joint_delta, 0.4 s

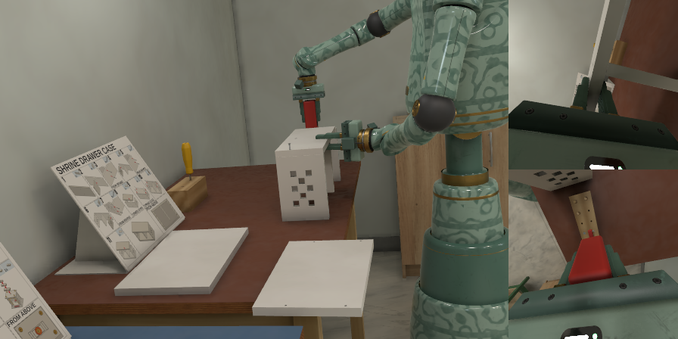R joints 61 63 -79 80 103 -85 -43, 445 -451 1002, 0 -1 -100, 100 -7 0, 42. L joints 17 18 -80 89 -62 -69 38, 394 -11 992, 95 -30 0, 0 -2 -100, 17. Torso joints 507. Base. Camera 301 1728 1297, 16 -96 -21, -98 -14 -11

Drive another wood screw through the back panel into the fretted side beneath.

R496497500497496506497490 L500498500491482498537483 B500500500
